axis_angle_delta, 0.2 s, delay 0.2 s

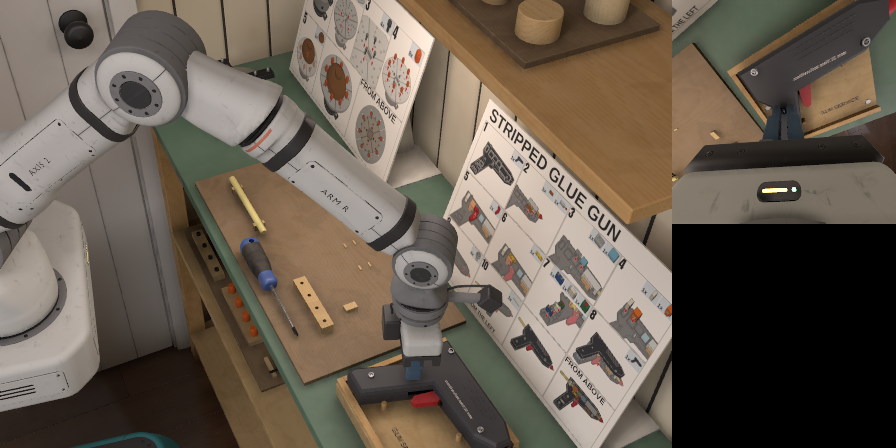R 586 -273 75, 0 0 -100, -23 -97 0, 8. Base. Camera 290 -936 1035, 20 69 -69, 96 -27 0

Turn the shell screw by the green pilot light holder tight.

position: -0.1 0.0 0.1; rotation: 0.02 0.01 -1.00 0.5; gripper: 2.3
